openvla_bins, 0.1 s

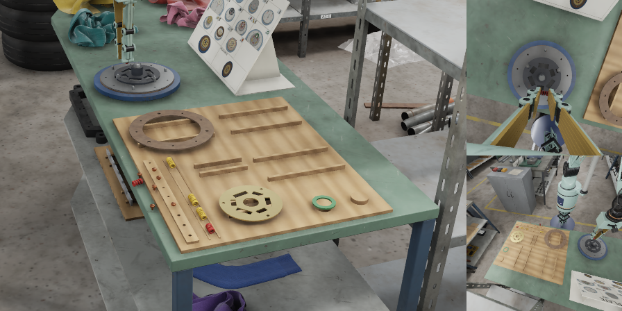R -303 -290 2101, -4 88 48, 48 44 -76, 22. Base. Camera 919, 4 -87 -50

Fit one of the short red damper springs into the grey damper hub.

127 133 133 128 127 128 0 128 128 128
